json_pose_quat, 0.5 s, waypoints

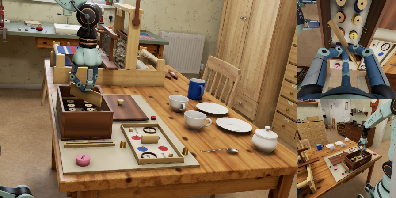R 309 -115 160, 1 2 -100, 86 -52 0, 2, tips 0 -10 144, 10 5 146, -6 0 143. Base. Camera -51 -1200 524, 47 83 -31, 88 -45 12
{"arm": {"position": [0.309, -0.115, 0.160], "rotation": [0.006, -0.871, -0.492, -0.012], "gripper": 0.002, "thumb": [0.000, -0.010, 0.144], "index": [0.010, 0.005, 0.146], "middle": [-0.006, 0.000, 0.143]}, "base": [0.000, 0.000, 0.000]}

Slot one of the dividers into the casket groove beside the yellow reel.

{"arm": {"position": [0.314, -0.080, 0.127], "rotation": [0.002, -0.724, -0.689, -0.018], "thumb": [0.000, 0.001, 0.138], "index": [-0.011, -0.007, 0.131], "middle": [0.011, -0.006, 0.132]}}
